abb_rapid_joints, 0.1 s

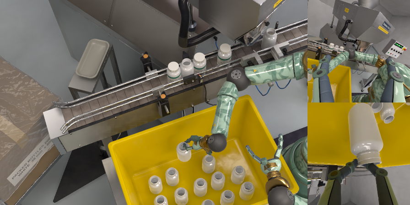R joints 77 25 -87 79 31 -93 13, 537 -162 914, 49 -52 -70, 73 68 0, 0, tips 0 -4 96, 0 5 97. L joints 84 39 -36 85 145 -78 72, 387 81 1297, -22 -97 -7, -90 17 40, 83, tips 0 50 96, 0 -49 97. Torso joints 381. Camera 786 518 2540, -11 -48 -87, -94 35 -8
T_ROB_R: MoveAbsJ [76.9,25.2,-87.3,79.1,30.9,-92.5,13.5], vmax, fine, tool0;
T_ROB_R: g_MoveTo 0.0;
T_ROB_R: Set_thumb [0.0,-4.3,95.9];
T_ROB_R: Set_index [0.0,4.8,96.8];
T_ROB_L: MoveAbsJ [84.4,39.4,-35.6,85.0,144.5,-78.2,72.4], vmax, fine, tool0;
T_ROB_L: g_MoveTo 83.2;
T_ROB_L: Set_thumb [0.0,49.7,96.4];
T_ROB_L: Set_index [0.0,-49.4,96.7];
Set_torso [380.9];

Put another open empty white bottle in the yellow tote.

T_ROB_R: MoveAbsJ [76.9,25.1,-87.1,78.9,31.2,-92.4,13.1], vmax, fine, tool0;
T_ROB_R: Set_thumb [0.0,3.4,91.7];
T_ROB_R: Set_index [0.0,-7.6,90.1];
